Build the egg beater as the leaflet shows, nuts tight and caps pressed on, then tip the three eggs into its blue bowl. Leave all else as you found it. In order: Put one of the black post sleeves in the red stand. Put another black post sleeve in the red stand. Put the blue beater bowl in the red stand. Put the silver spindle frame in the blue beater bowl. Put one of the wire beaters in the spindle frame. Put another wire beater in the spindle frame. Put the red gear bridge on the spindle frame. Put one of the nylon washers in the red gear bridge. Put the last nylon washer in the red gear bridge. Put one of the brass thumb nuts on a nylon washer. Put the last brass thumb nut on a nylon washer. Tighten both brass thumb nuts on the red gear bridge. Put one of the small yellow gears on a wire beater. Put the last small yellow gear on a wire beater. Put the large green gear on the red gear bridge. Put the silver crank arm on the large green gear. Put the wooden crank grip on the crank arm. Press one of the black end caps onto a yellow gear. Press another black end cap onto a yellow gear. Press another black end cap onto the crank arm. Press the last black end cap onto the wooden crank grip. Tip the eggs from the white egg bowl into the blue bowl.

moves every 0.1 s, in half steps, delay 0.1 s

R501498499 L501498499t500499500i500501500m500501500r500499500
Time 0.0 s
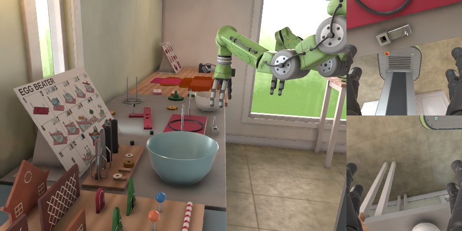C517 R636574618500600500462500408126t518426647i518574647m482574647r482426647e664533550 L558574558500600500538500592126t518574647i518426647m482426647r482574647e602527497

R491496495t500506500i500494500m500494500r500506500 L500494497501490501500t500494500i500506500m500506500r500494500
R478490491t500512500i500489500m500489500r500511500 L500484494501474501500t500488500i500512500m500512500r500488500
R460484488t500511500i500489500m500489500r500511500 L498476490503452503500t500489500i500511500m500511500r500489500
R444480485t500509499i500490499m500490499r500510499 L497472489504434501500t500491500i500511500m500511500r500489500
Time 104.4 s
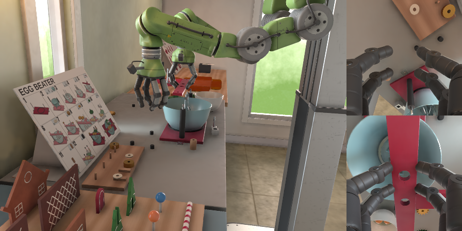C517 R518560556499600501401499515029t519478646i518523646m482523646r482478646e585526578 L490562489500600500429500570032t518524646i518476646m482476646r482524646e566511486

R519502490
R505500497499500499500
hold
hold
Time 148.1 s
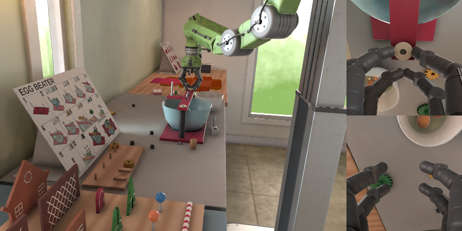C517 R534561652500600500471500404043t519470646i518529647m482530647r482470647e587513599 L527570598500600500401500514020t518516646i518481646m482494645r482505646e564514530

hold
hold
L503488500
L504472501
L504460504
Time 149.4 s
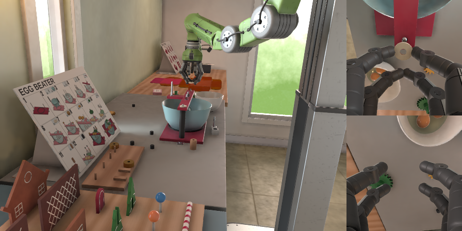C517 R534562653500600500471500404043t519470646i518529647m482530647r482470647e587513599 L528563599500600500401500514020t518516646i518481646m482494645r482505646e564511532

L501518490
L500522492
L500520494
L500514497
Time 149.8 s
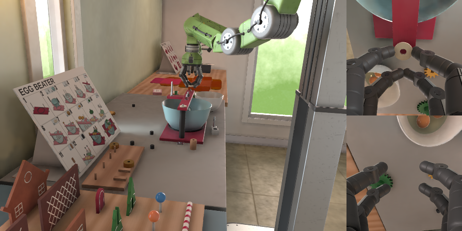C517 R534562652500600500471500404043t519470646i518529647m482530647r482470647e588513599 L527568598500600500401500514020t518516646i518481646m482494645r482505646e564513530

L503510497501500501500
L501508496
L503508497
L501506499
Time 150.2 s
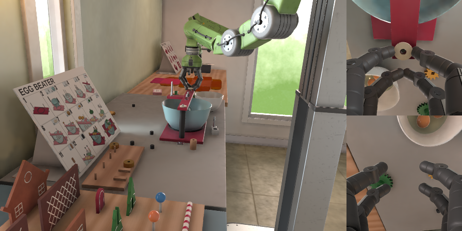C517 R534562653500600500471500404043t519470646i518529647m482530647r482470647e587513599 L527570598500600500401500514020t518516646i518481646m482494645r482505646e564514530

hold
Li500512496
hold
hold
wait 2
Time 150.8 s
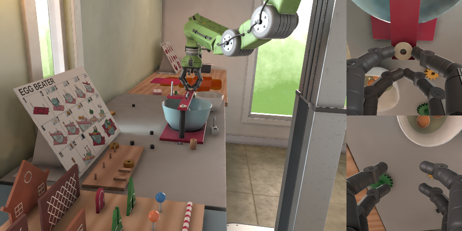C517 R534562652500600500471500404043t519470646i518529647m482530647r482470647e587513599 L527570598500600500401500514020t518516646i518481646m482494645r482505646e564514530

hold
L501504496
L501506496
hold
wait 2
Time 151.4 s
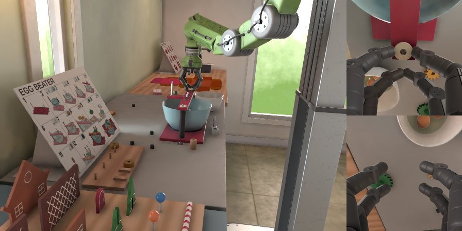C517 R534561652500600500471500404043t519470646i518529647m482530647r482470647e587513599 L527570598500600500401500514020t518516646i518481646m482494645r482505646e564514530

hold
hold
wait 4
L501498499
hold
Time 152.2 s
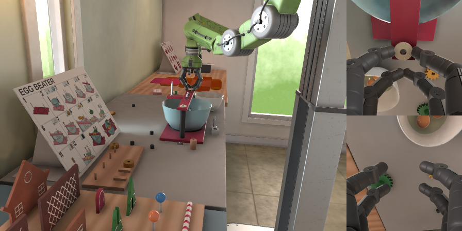C517 R534561652500600500471500404043t519470646i518529647m482530647r482470647e587513599 L527570598500600500401500514020t518516646i518481646m482494645r482505646e564514530

hold
hold
Li500511497
Lt500496499i500506499m500505498r500494498
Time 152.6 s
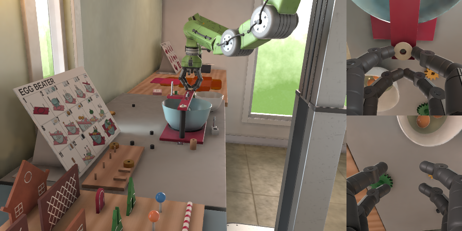C517 R534562652500600500471500404043t519470646i518529647m482530647r482470647e587513599 L527570598500600500401500514020t518516646i518480646m482494645r482505646e564514530

Lt500501500i500500501m500500501r500500501
Li500499500m500498500r500502500
Lt500501499i500498499m500498499r500502499
Lt500502500i500498500m500498499r500502499
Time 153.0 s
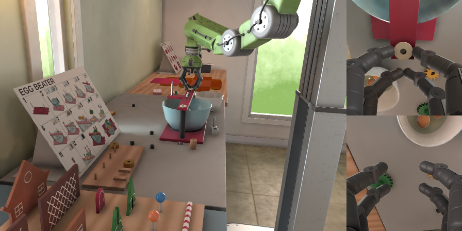C517 R534561652500600500471500404043t519470646i518529647m482530647r482470647e587513599 L527570598500600500401500514023t518518646i518479647m482492646r482506647e564514530

Lt500503500i500496500m500497500r500503500
Lt500509501i500489501m500486501r500514501
Lt500510501i500484501m500483501r500519501
Lt500507500i500490500m500485500r500517500
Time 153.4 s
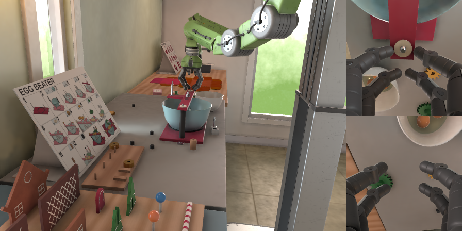C517 R534562652500600500471500404043t519470646i518529647m482530647r482470647e587513599 L527570598500600500401500514031t518522646i518475646m482487646r482511646e564514530

Lt500502500i500498500m500492500
Li500504500m500496500
Li500505500
Li500505500
